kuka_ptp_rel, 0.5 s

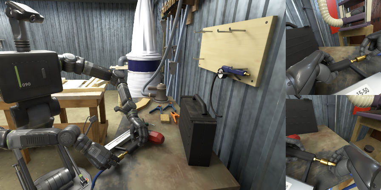R joints 52 7 -61 66 -149 42 -114, 600 94 26, 2 58 -82, 100 -1 3, 9, tips 15 35 123, 23 59 125, 6 59 125, -10 43 56, -22 42 51. L joints 55 55 -81 83 14 -6 89, 590 244 30, 31 -48 -82, -93 1 -36, 26, tips 16 -32 123, 20 -74 125, 4 -72 125, -12 -70 122, -28 -72 110. Torso joints 309. Camera 1043 -242 522, -61 72 -33, 76 64 0

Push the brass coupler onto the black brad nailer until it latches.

R: PTP_REL {A1 0.34, A2 -1.03, A3 -0.48, A4 -0.85, A5 -0.57, A6 -0.06, A7 0.79}
R: GRIP(0.0)
L: PTP_REL {A1 0.01, A2 -0.03, A3 -0.03, A4 -0.08, A5 0.01, A6 0.05, A7 0.01}
L: GRIP(11.4)
